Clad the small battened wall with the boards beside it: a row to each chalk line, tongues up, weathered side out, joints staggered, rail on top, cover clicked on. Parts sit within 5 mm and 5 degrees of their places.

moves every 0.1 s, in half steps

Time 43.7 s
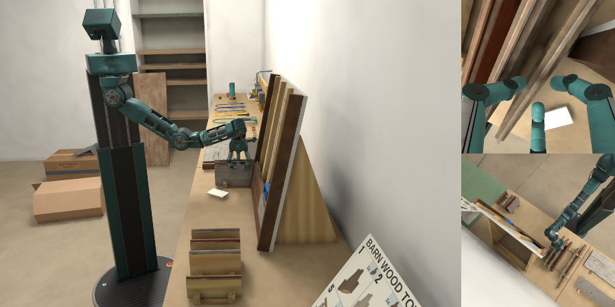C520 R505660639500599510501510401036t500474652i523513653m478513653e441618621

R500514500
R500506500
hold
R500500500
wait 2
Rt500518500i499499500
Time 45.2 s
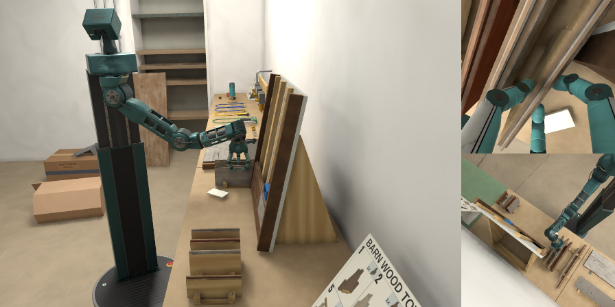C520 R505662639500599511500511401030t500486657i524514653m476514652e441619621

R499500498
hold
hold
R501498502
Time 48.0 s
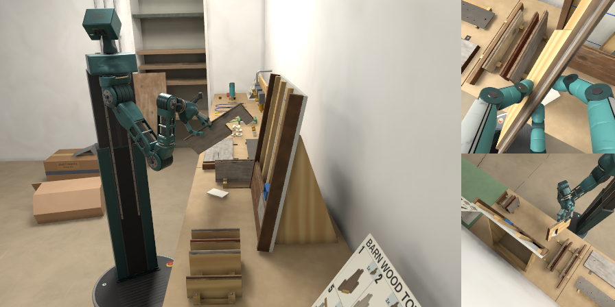C520 R468606619560575528500535406029t500485655i524514652m477514652e419632596

R498500438509536512500
R503504443508538508500
R508506446508536506500
R512508447507536504500
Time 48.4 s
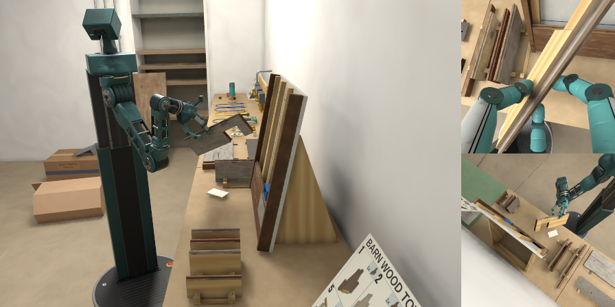C520 R468607606561578517472540413029t500485655i524514652m477514652e415633592

R514510446507538504500
R518510445510538506500
R525510446512536507500
R532512444512534507500
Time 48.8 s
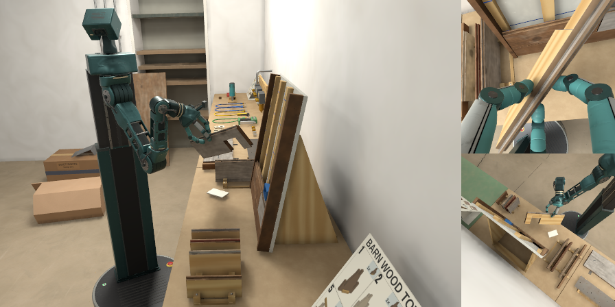C520 R473609594560580506448545427029t500485655i524514652m477514652e413634591

R539514444512534507500
R545516444515534508500
R551518445515532510500
R556520445515532510500
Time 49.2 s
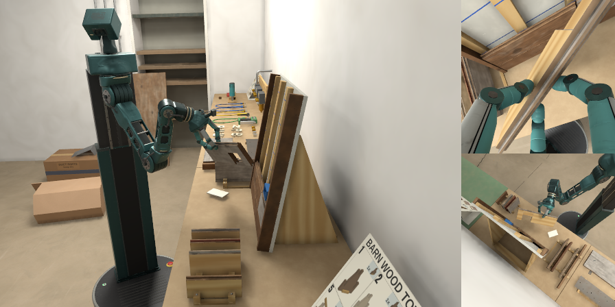C520 R482614581554584502428547448029t500485655i524514652m477514652e415632591

R558522445515534508500
R559522444515534508500
R560522446513534509500
R562520448512532507500
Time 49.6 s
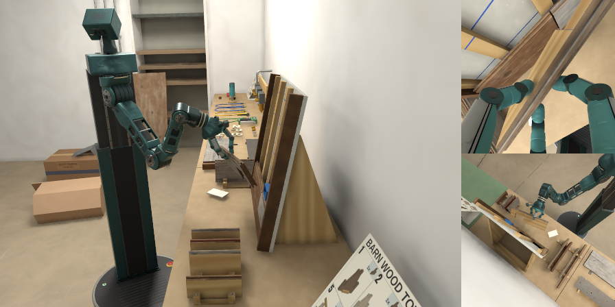C520 R495619569547588499415545474029t500485655i524514652m477513652e420628590

R563520450514532505500
R562518454511530503500
R556516462509524502500
R541508474506516500500
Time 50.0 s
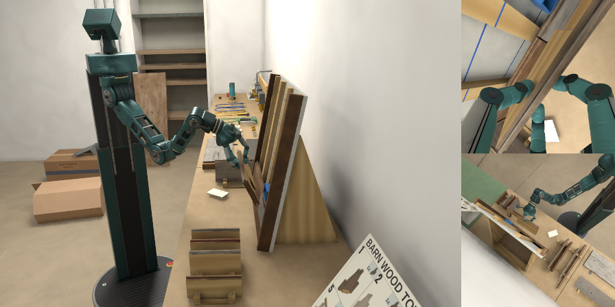C520 R508624558543590498410543497029t500485655i524514652m477513652e426622589

R518502491
hold
R499496502
hold
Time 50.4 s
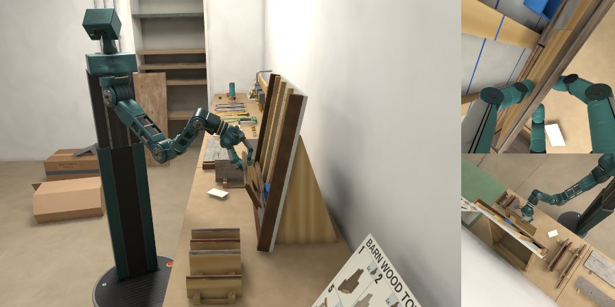C520 R510625557543590498410543500029t500485655i524514652m477513652e427621588

hold
R519498501498500507500
R536498503495500514500
R536496503497500513500
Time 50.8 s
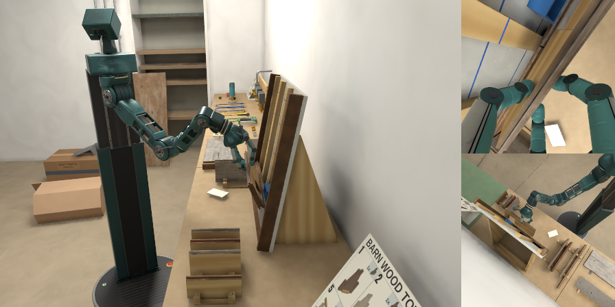C520 R514625557538592497408538500029t500485655i524514652m477513652e431617589

R527500501
R520502497499500502500
R514502496
R508504498
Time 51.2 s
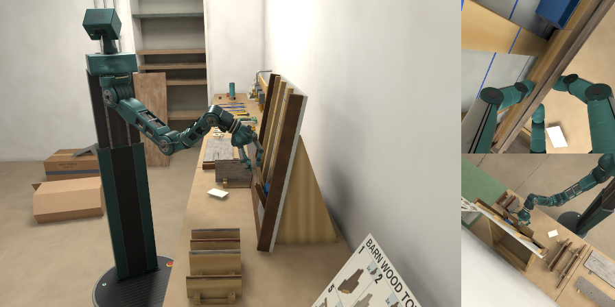C520 R519626556534594496406534499029t500485655i524514652m477513652e435612588

R504508499
R500510500
R498508501
R498504501
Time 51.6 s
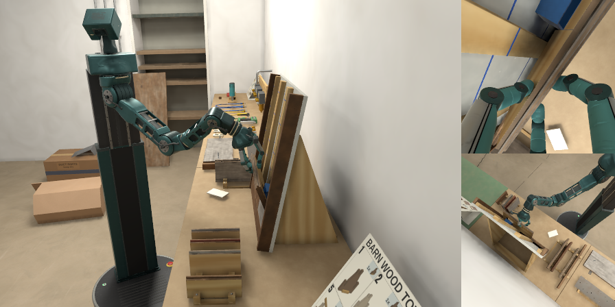C520 R519627556535594496406535499029t500485655i524514652m477513652e434613589

hold
hold
hold
R500502500501500498500t500505498i499499500m501500500
Rt500500501i499500500
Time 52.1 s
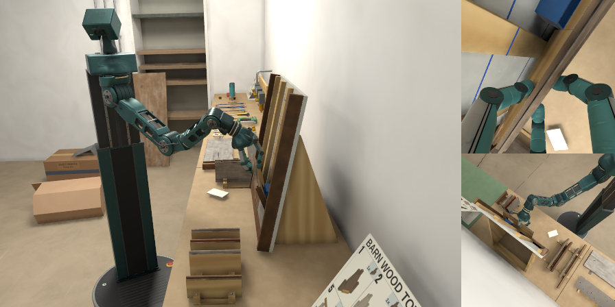C520 R519628556535593497407535500030t500484655i524514653m477513652e434613589

R500500500500500494500t500499500i501501500m499500500
R502498499499500490500t500500499i502501500m498501500
R504496499499500488500t500500499i503501500m497502500
R504492499498500486500t500499499i503502500m497502500
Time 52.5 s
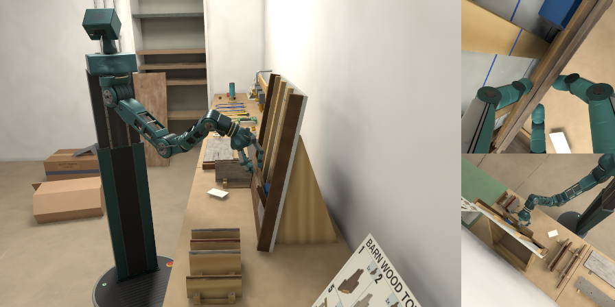C520 R520627556541591496409541499035t500482655i525515653m475515652e432616589

R508490500499502482500t500492498i506503500m494504500
R513488501499500475500t500489497
R518492499501500473500t500493498i502501500m497502500
R522494498501500473500t500498499i499499500
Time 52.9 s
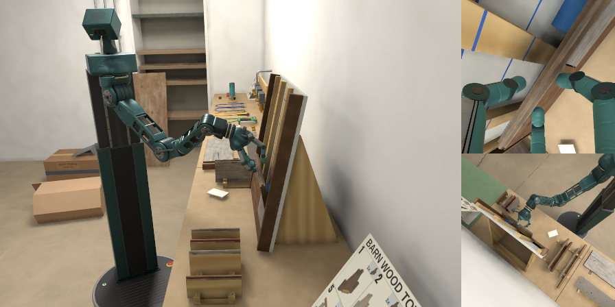C520 R523625556556583496417556500049t500472653i530518653m469518652e429620590

R527498499501500473500i497498500
R525500499499500475500t500501500i496498500m502499500
R515500500500500484500i496498500m503498500
Ri496498500m504498500
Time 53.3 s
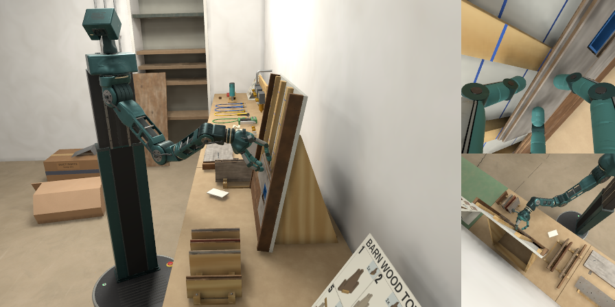C520 R528624556569572496428569500044t500473652i527515653m471517652e426624591

Ri496498500m504498500
Rm504498500
R496498501m504498500
R478490502m503498500
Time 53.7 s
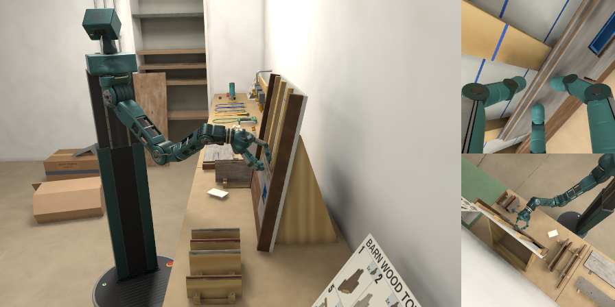C520 R528624556569572496428569500038t500473652i523513653m475514652e426624591

R454480500
R433480491504502501500
R420486480507504504500
R417502471512506505500
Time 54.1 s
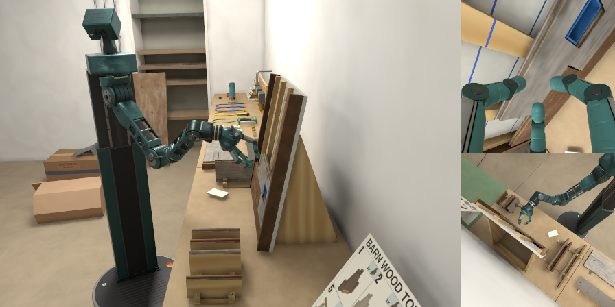C520 R514620554569573497427569502036t500473653i523513653m477513652e420629590

R420516464517508508500
R421524461519508509500
R425524460519510509500
R430524463517510510500
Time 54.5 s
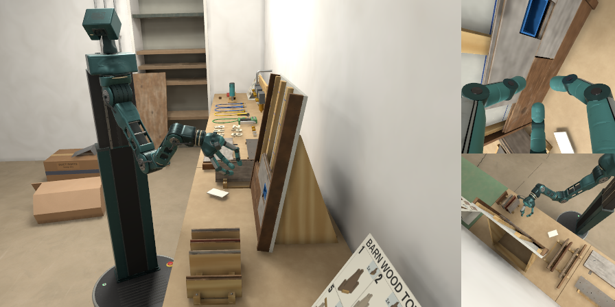C520 R497625546564576502424563516036t500473653i523513653m477513652e411632586

R442520470515508508500
R466512482508504506500
R488506495
hold
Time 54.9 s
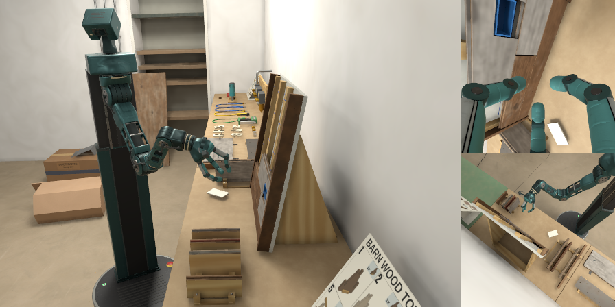C520 R489628542561579505423559523036t500473653i523513653m477513652e407633584

R502500501
hold
hold
B504500499
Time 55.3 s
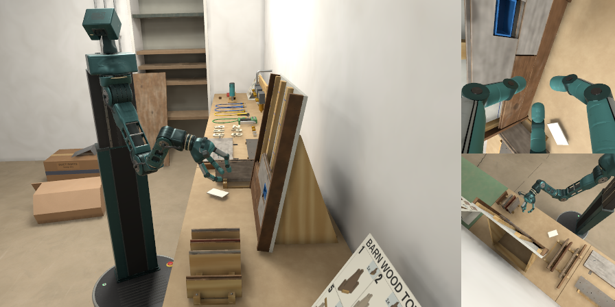C520 R489628543561579505422559523036t500473653i523513653m477513652e407633584

B514500499
B528500500
B541500500
B551500500
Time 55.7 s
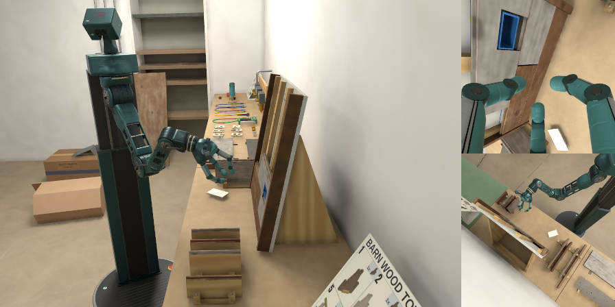C520 R493627534561579504423559523036t500473653i523513653m477513652e412633575

B558500499
B560500499
B557500499
B550500500
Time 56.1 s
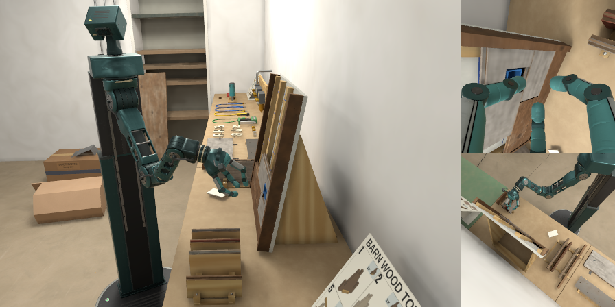C520 R504628509561579505422559523036t500473653i523513653m477513652e423633552

B541500500
B529500500
B514500500
hold
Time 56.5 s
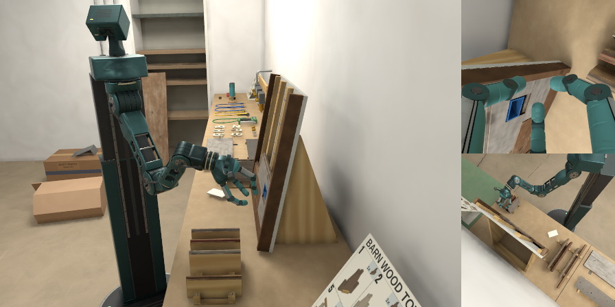C520 R511628496561579505422558523036t500473653i523513653m477513652e428633540

hold
hold
hold
hold
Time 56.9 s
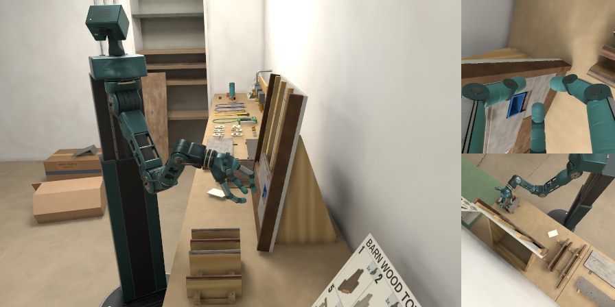C520 R510627498561579504423559523036t500473653i523513653m477513652e428633540

hold
hold
hold
R482512488507504504500
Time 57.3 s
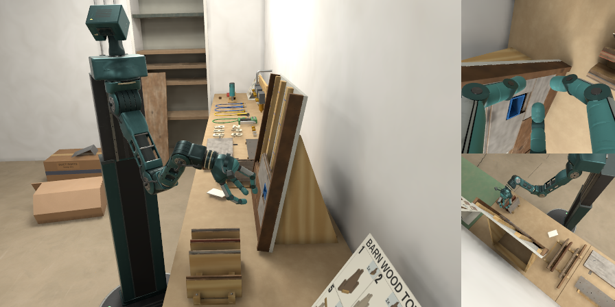C520 R510628498561579504423559523036t500473653i523513653m477513652e428633540

R465528470517508508500
R452538459521512515500
R444540455522512521500
R448538460519512526500
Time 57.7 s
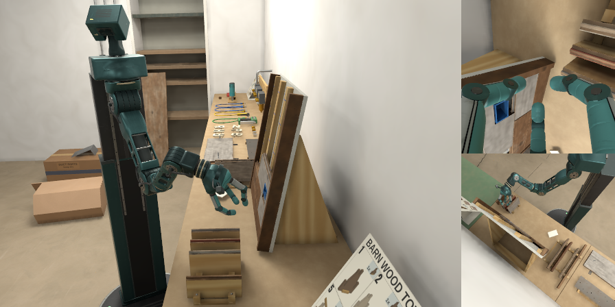C520 R500635490553584512419546537036t500473653i523513653m477513652e425632536

R456536467512510530500
R464532475507508533500
R469528477505506534500
R474528480504506536500
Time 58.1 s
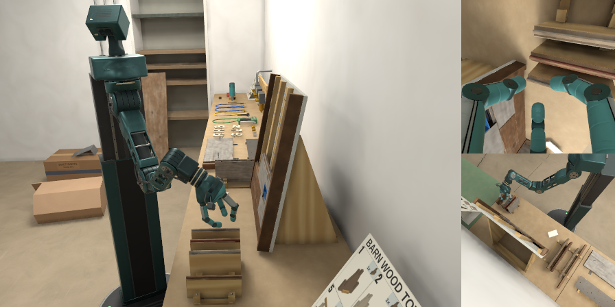C520 R491643484533593516414523545036t500473653i523513653m477513652e426627531

R474526482502506537500
R477524485501504533500
R480522489502502531500
R485520490501502527500
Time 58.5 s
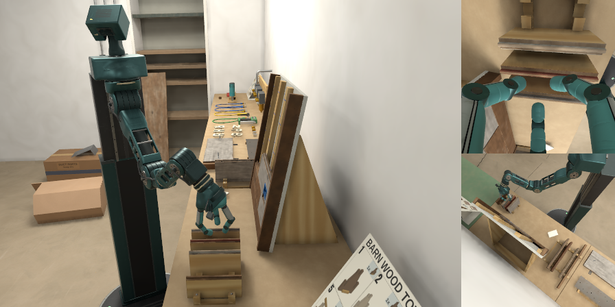C520 R485649481510598517412500548036t500473653i523513653m477513652e431622528

R488514493499502521500
R493508498499502513500
R498502499
hold
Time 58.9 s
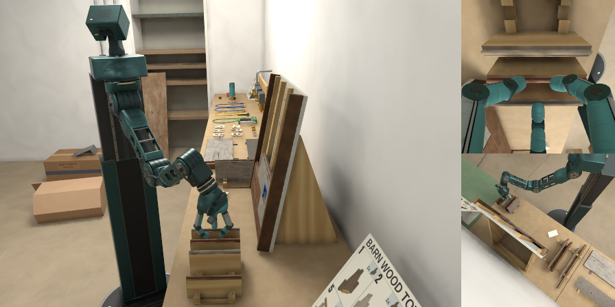C520 R483651480500599517413491549036t500473653i523513653m477513652e433620528

hold
R501520498501500498500
R502538493
R501542496
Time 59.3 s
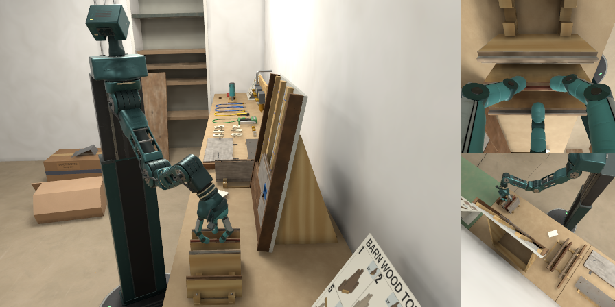C520 R483656479500598518413492549036t500473653i523513653m477513652e432621528

R499536498500502500500
R500530500
R500522500
R501514502
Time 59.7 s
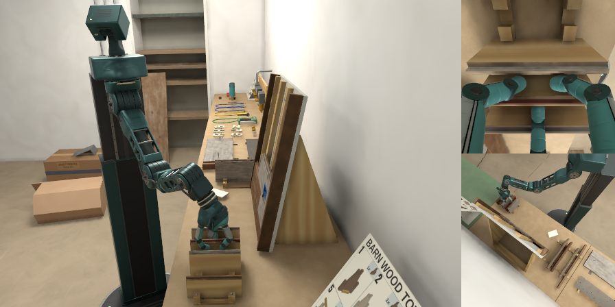C520 R483662479500598518414491550036t500473653i523513653m477513652e432622529

R500508500
hold
hold
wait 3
R499500502
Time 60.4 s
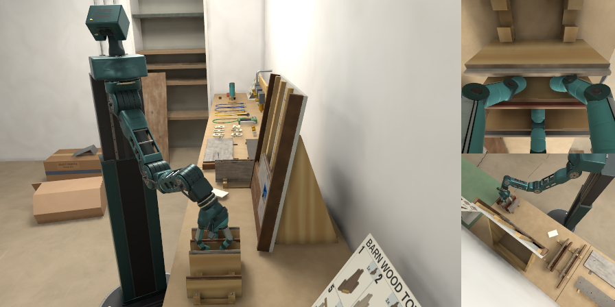C520 R483662479501598518414492550036t500473653i523513653m477513652e431623530

hold
hold
hold
Rt500503500i498499500m514492500
hold
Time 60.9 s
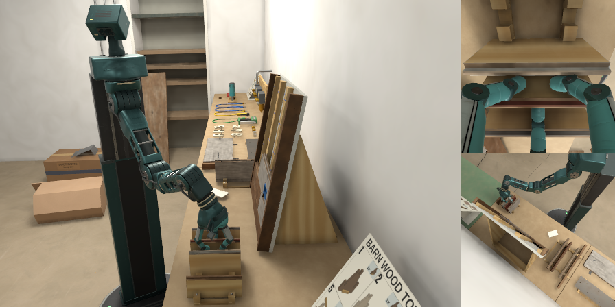C520 R483662480501598518414492550034t500474653i523513653m479512653e431623530

Ri498499500m515492499
Rt500502500i497498500m517490496
Rt500504499i495497499m519489493
Rt500505499i493496498m519489492
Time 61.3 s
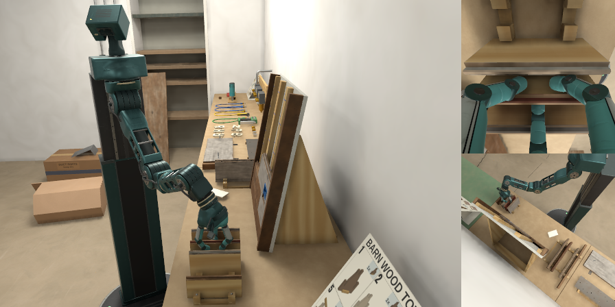C520 R483662480501598518414492550028t500475653i522513654m485508657e431623530

Rt500507498i492495496
Rt500508497i491495495
Rt500509496i490494494
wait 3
R500482500
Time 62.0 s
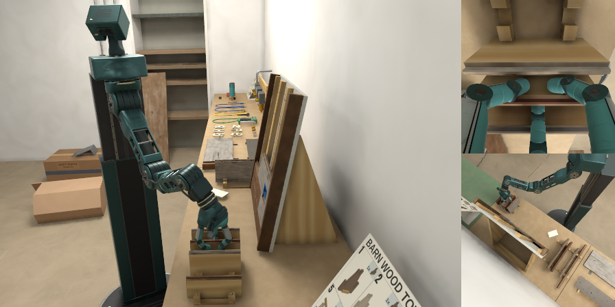C520 R483662480500598518414491550025t500478652i519511651m484509657e431623530

R500458500
R501428498498500499500
R499408498497498497500
R497396503492498494500
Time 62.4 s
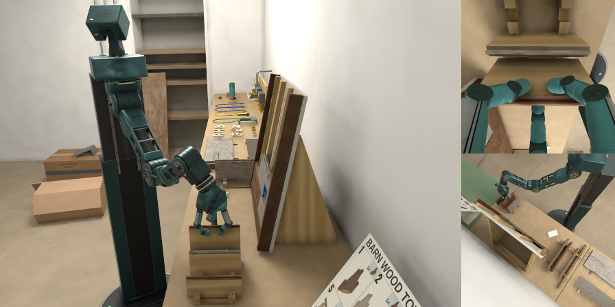C520 R483646479502599516413494549024t500479651i519511651m484509658e433619527

R493390506487496489500
R492390517482494486500
R489396530478490487500
R493414550478484487500
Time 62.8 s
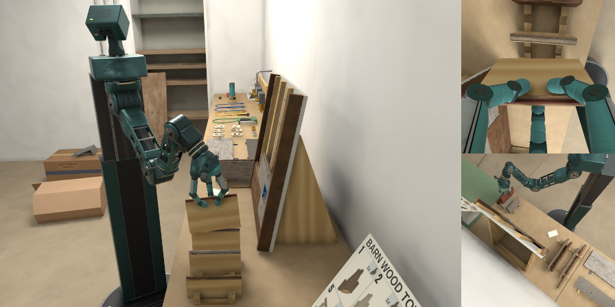C520 R481623484512599501411510544024t500479651i519511651m484509658e434617526

R499436566478476489500
R511474580481470493500
R524506587484466496500
R531530591489464497500
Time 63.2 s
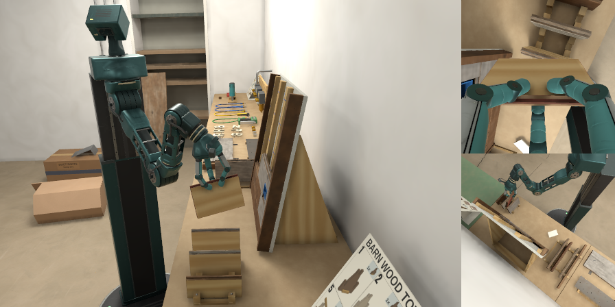C520 R485619501518598490404520520024t500479651i519511651m484509658e436622533

R534540594491462498500
R532544595494462502500
R530544595496462501500
R527542598496464501500
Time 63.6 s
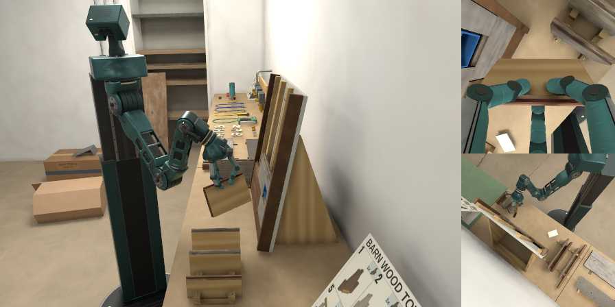C520 R492628521521597491402520492024t500479651i519511651m484509658e437631546

R524538601494464502500
R520532602494462502500
R516526605496462499500
R515518608498464499500
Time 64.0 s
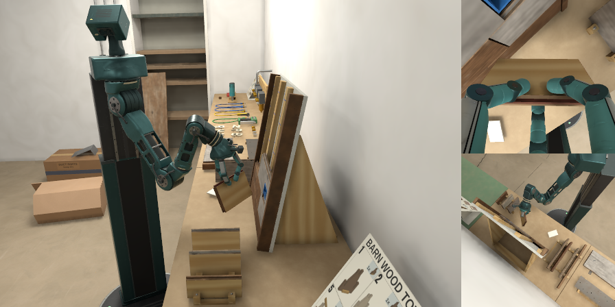C520 R496635544523597492409519464024t500479651i519511651m484509658e436638558

R515512608498464499500
R513504608497466497500
R513496608496466495500
R511488609496468495500
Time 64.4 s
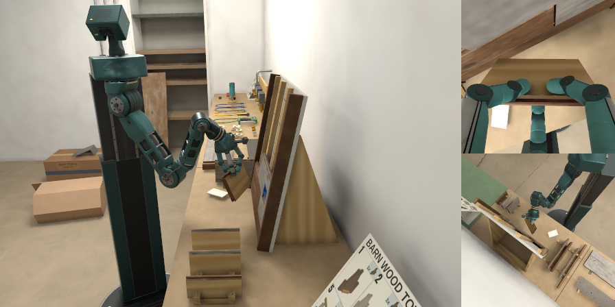C520 R499636568527596495421519441024t500479651i519511651m484509658e437640569

R511482607496470493500
R512474606495472491500
R514468604495474491500
R519466599495476491500
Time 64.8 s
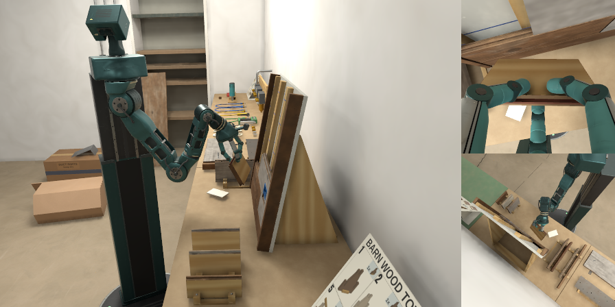C520 R502630591533594497436520426024t500479651i519511651m484509658e442638580

R523466591493478489500
R524470574492484492500
R524476556492488494500
R517488531496494495500
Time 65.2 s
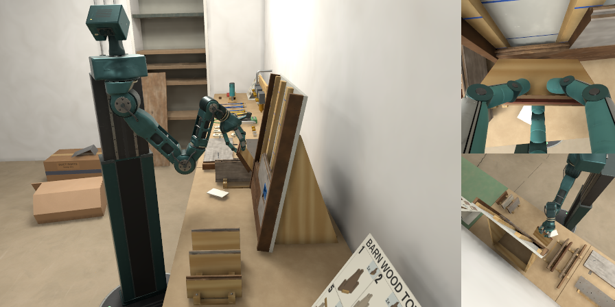C520 R508624606539592496447519418024t500479651i519511651m484509658e447634590

hold
hold
R498498499
hold
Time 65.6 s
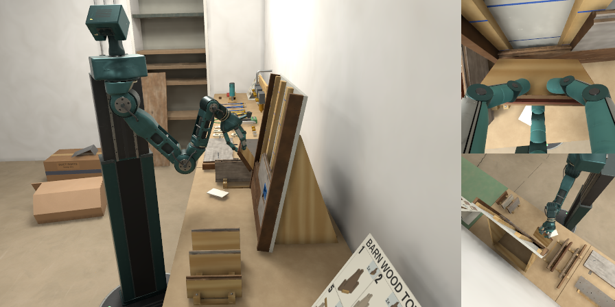C520 R508624606539592496447519418024t500479651i519511651m484509658e447634590

R494502500501498502500
R493504498501496504500
R509504495502498506500
R526504497502500508500
